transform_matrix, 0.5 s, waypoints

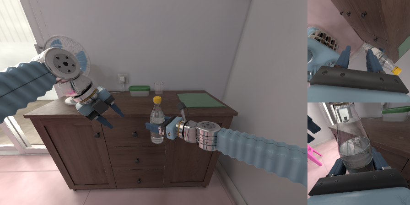R 466 -12 821, 61 77 -18, 78 -62 1, 65. L 403 136 880, 33 -37 -87, 57 -65 50, 45. Camera 63 -2 1100, 91 -2 -41, -2 -100 0
right matrix: 0.111 0.781 0.615 0.466 0.147 -0.625 0.767 -0.012 0.983 0.005 -0.184 0.821; gripper: 0.065
left matrix: 0.751 0.569 0.335 0.403 0.660 -0.652 -0.372 0.136 0.006 0.500 -0.866 0.880; gripper: 0.045

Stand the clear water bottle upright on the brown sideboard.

right matrix: 0.121 0.728 0.674 0.535 0.135 -0.685 0.716 -0.006 0.983 0.004 -0.181 0.912; gripper: 0.055
left matrix: 0.750 0.503 0.430 0.392 0.662 -0.580 -0.475 0.184 0.010 0.641 -0.768 0.889
